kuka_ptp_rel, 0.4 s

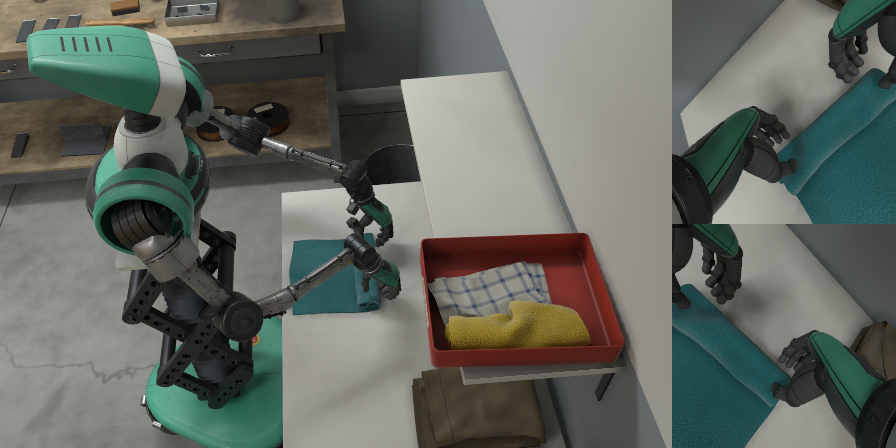R joints 29 21 -39 82 29 -72 24, 493 -104 832, -29 3 -96, 94 18 -28, 33, tips 15 23 124, 21 71 125, 4 71 125, -13 71 122, -27 73 109. L joints 34 17 -44 78 30 -71 25, 499 62 834, -30 -3 -95, -93 23 28, 34, tips 15 -22 124, 21 -71 125, 4 -71 125, -12 -72 121, -27 -74 109. Torso joints 367. Base. Camera 387 -1137 2241, 1 67 -74, 100 -8 -6

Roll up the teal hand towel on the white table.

R: PTP_REL {A1 0.19, A2 -1.32, A3 -0.53, A4 -4.08, A5 -0.35, A6 2.47, A7 -1.00}
R: GRIP(33.1)
L: PTP_REL {A1 -0.01, A2 -1.26, A3 -0.30, A4 -4.12, A5 -0.09, A6 2.71, A7 -1.22}
